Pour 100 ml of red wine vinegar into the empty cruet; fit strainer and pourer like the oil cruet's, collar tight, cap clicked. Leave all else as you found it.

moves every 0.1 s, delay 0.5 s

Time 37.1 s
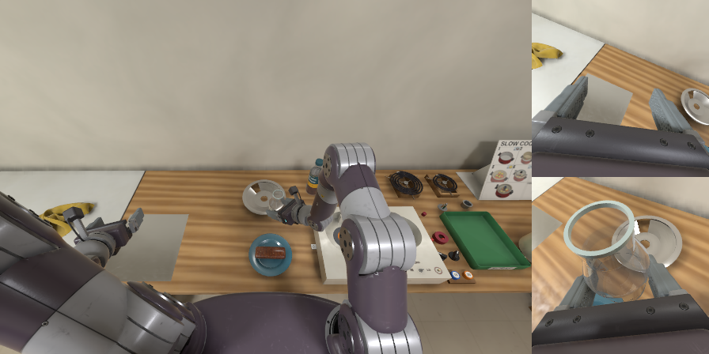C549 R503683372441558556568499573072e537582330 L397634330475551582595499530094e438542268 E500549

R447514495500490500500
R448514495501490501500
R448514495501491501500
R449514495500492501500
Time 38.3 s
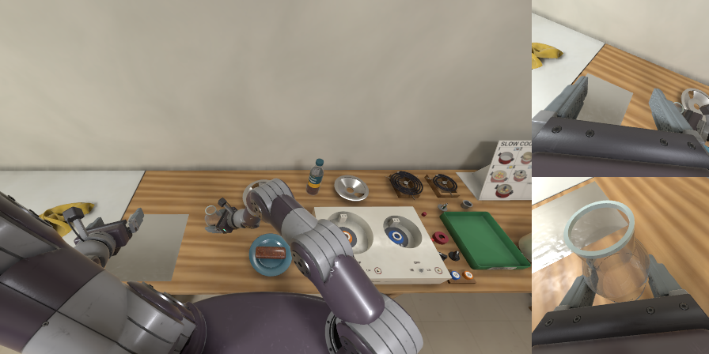C549 R438704367423558527533500595072e502611325 L397634330475551582595499530094e439542268 E500549

hold
hold
hold
hold
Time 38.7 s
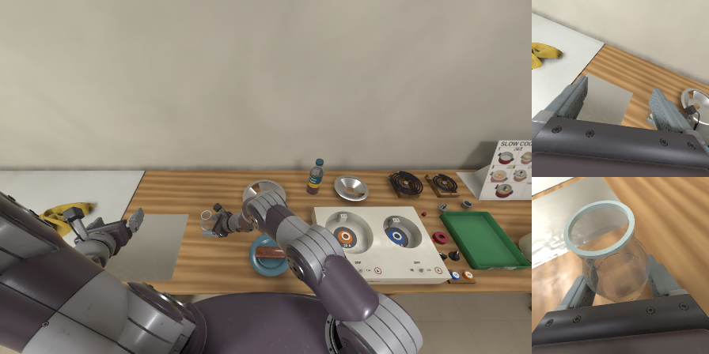C549 R436711367422558525531500595072e501618324 L397634330475551582595499530094e439542268 E500549

R503497499
hold
R502497499
hold
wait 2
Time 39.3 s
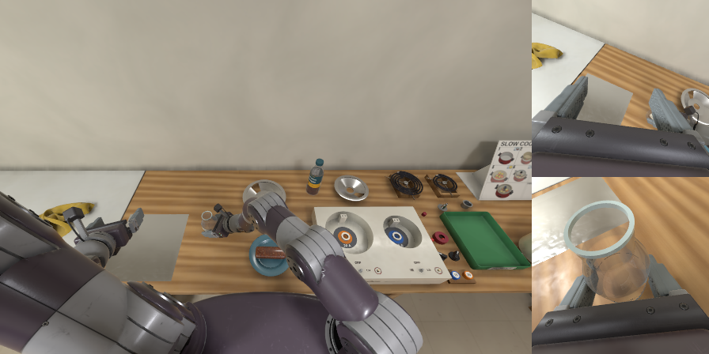C549 R436711367422558526531500595072e501618324 L397634330475551583595499530094e439542268 E500549

R501500499
R501502499
R501503499
R501504499
R501504499
R501504499
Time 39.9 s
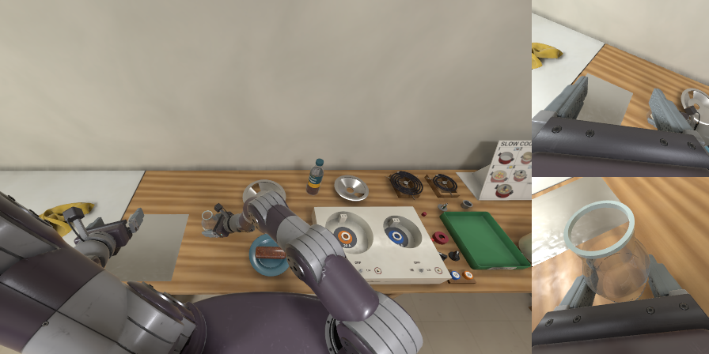C549 R436711367422558526531500595072e501617324 L397634330475551583595499530094e439542268 E500549

R501504499
R501504499
R501499499
hold
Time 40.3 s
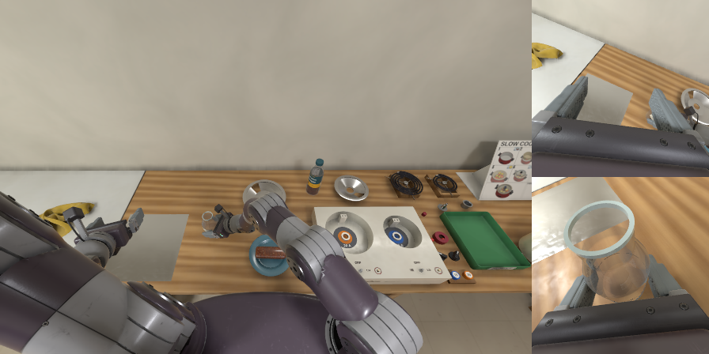C549 R436713367422558525531500595072e501620324 L397634330475551583595499530094e439542268 E500549

hold
hold
hold
hold
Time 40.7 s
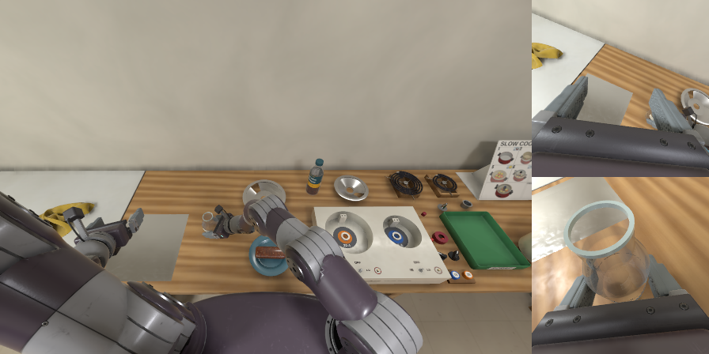C549 R436714368422557526531500595072e501621325 L397633331475550583595499530094e438542268 E500549

R501499499500500500522 L501496505499497497460
L501493514498492492460
L503489525498486487471
R502498499 L506487534497482484500
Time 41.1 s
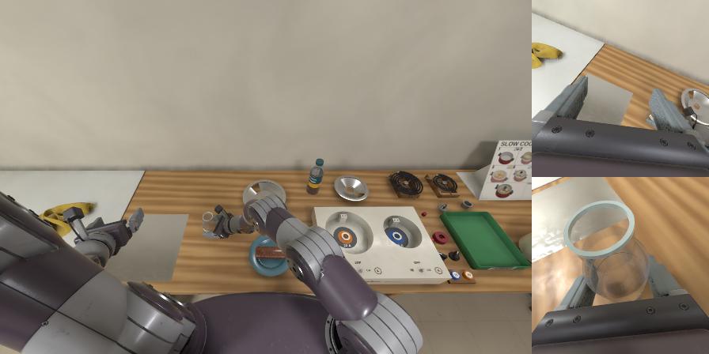C549 R436714367422558526531500595072e501620324 L397634330475551583595499530094e439542268 E500549

R506496498 L511487540496480483500
R509495496 L515489540495481483500
R511493495 L517493531494488487500
R511492496500500500500 L515497520493496492500
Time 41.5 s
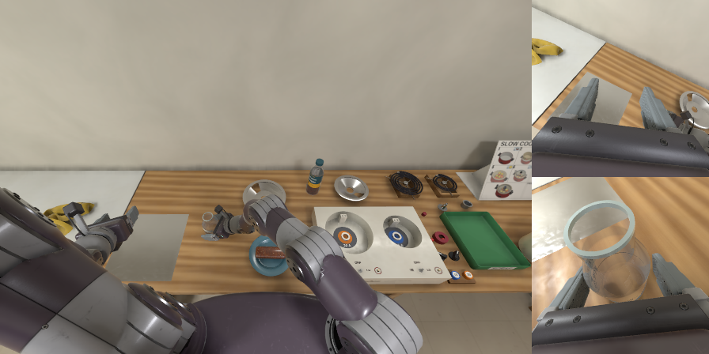C549 R436714367422558526531500595094e502620324 L397632335472554579592492537050e442540269 E500549

R512492495 L513499515493500494500
R511492495 L511499514493500495500
R512492495 L511500514492501495500
R521488494499500499500 L519503520487504493500
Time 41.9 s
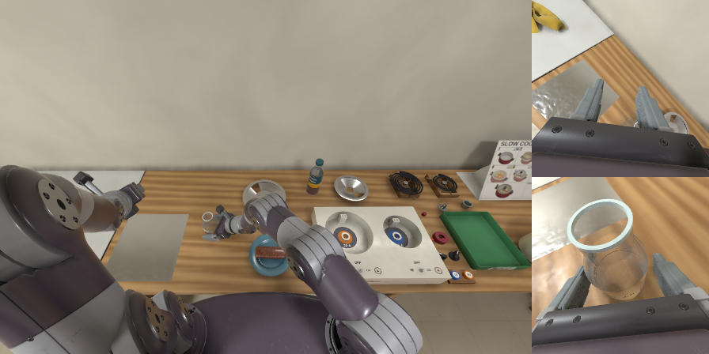C549 R438713366422558526531500595094e502617325 L401628351467567567575476561050e446539272 E500549

R533480492499501498500 L530508527478509490500
R542478496499503498500 L540512529473512489500
R547482503499505499500 L542516525471512490500
R551488511500508500500 L541522518473511491500
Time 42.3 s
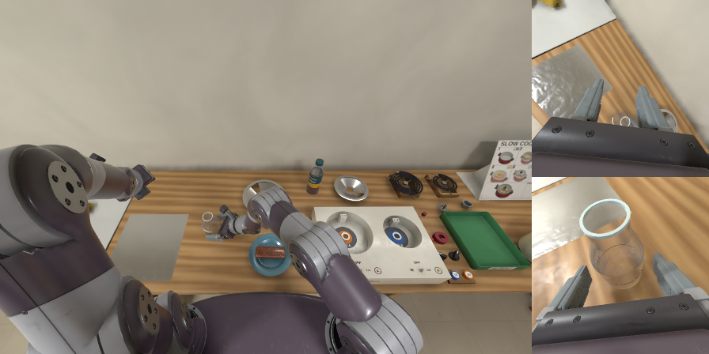C549 R443710364423558526532500595094e504613326 L406628358472576558572477566050e444537279 E500549

R552492518500511500500 L538528510477510493500
R552494521500512500500 L534532502483511496500
R552495521500512500500 L529533496490513498500
R553495520501513500500 L522528492496512499500
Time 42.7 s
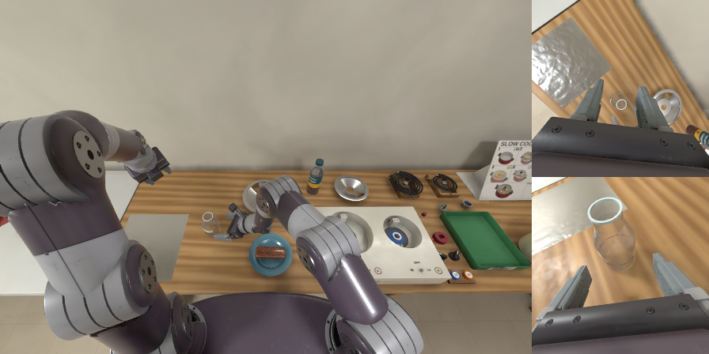C549 R458702363425560528535500594094e513601329 L418632369489594532577488562050e442542297 E500549

R554494521501513500500 L514520492499509500500
R554494522500514500500 L507511494500506500500
R554495522500514500500 L503504497
R554495522501513500500
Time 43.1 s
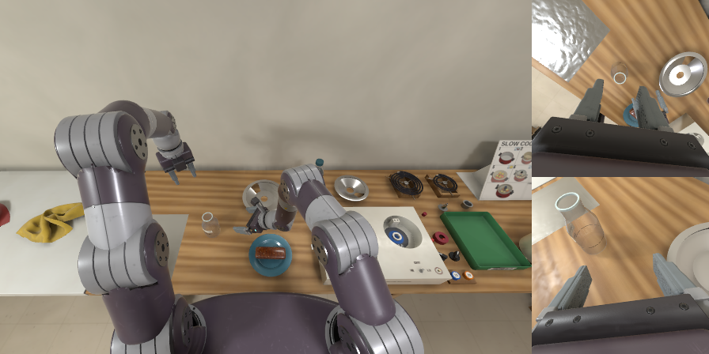C549 R479699370430560539549500587094e526597332 L433644372499600502586499551050e444553312 E500549

R554495522501513500500
R554495522500513500500
R554495522500513500500
R554495522501513500500
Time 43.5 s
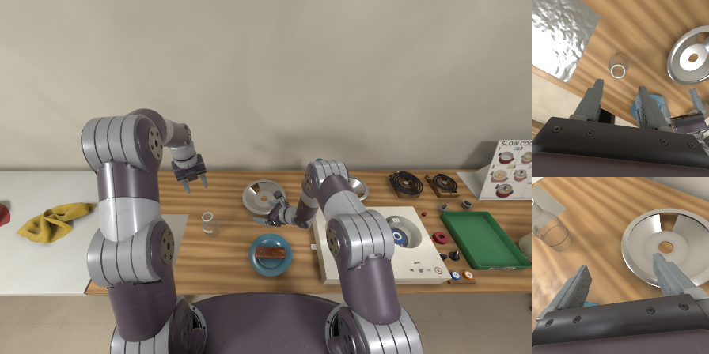C549 R501697380438559552564500577094e540595334 L438652370500600500591500540050e445554314 E500549

R554494521501513500500
R553494520501512500500
R553495521501512500500
R552495520500511500500
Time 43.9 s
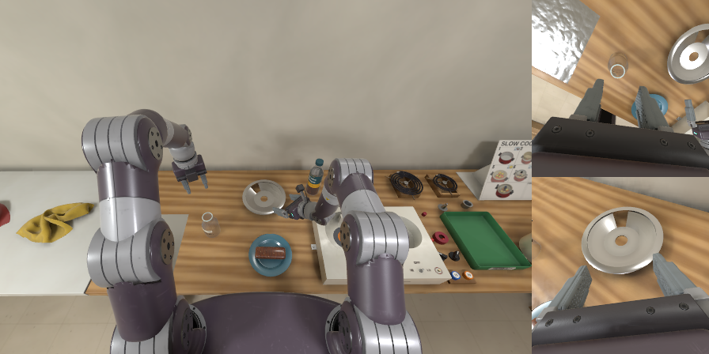C549 R524696389448559562577500564094e554595334 L438652370500600500591500540050e445554314 E500549

R550495519500510500500
R540496515501508499500
R528496510501506499500
R514498505
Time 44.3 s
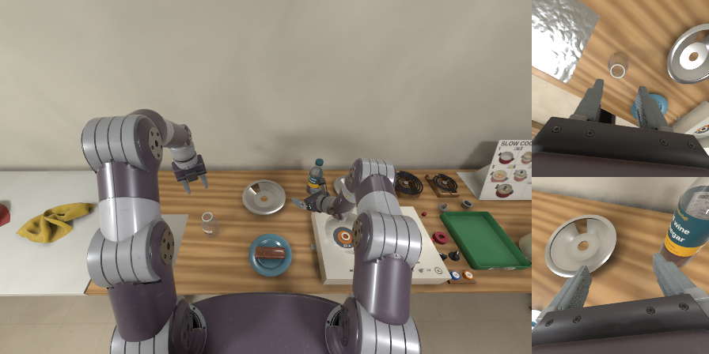C549 R546693398460558571587500549094e565595333 L438652370500600500591500540050e445554314 E500549

R505498502500502500500
hold
hold
hold
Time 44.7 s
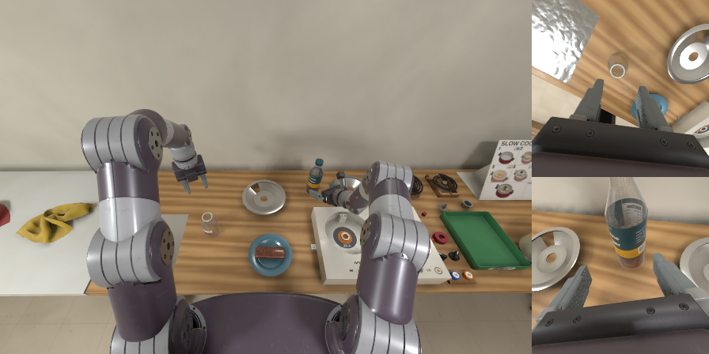C549 R565692405469557576592500538094e573597332 L438652370500600500591500541050e445554314 E500549

hold
R499499499
R498499498 L500499498
hold
